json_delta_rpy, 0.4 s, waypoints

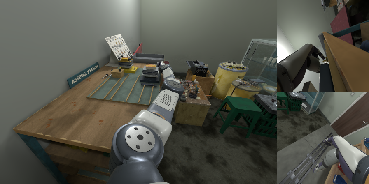R 625 1 110, 0 0 -100, 100 0 0, 96, tips 15 -12 123, 21 106 124, 4 106 125, -13 107 122, -28 104 102. L 318 1023 37, -59 74 -31, -76 -64 -9, 7, tips 15 -31 125, 15 -62 125, 6 -44 74, -10 -40 66, -21 -39 59. Base. Head 83 31. Camera 61 89 389, 10 85 -52, 99 -12 0

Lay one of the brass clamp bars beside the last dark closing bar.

{"right": {"position": {"x": 0.1, "y": 0.2, "z": -0.2}}, "left": {"position": {"x": 0.0, "y": 0.0, "z": -1.3}, "grip": 0.00, "thumb": {"thumb_x": 0.0, "thumb_y": -6.0, "thumb_z": 0.0}, "index": {"index_x": 0.0, "index_y": 5.0, "index_z": 0.0}, "middle": {"middle_x": -0.1, "middle_y": 0.1, "middle_z": -0.8}, "ring": {"ring_x": 0.0, "ring_y": 0.0, "ring_z": 0.1}, "little": {"little_x": 0.2, "little_y": 0.0, "little_z": 0.1}}, "base": {"forward": 0.2, "left": -0.1, "turn_left": 0.0}}
